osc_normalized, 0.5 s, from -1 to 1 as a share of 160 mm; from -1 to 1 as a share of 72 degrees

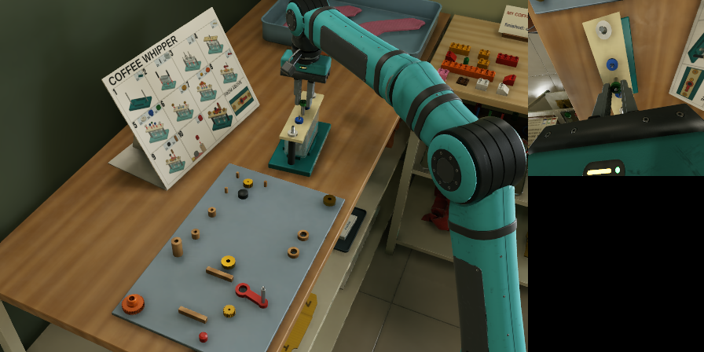R 477 -688 150, 0 0 -100, 97 -23 0, 17. Camera 458 527 980, 7 -74 -67, -100 -10 1

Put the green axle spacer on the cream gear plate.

[0.005, 0.000, -0.147, 0.000, 0.000, 0.000, 1.00]
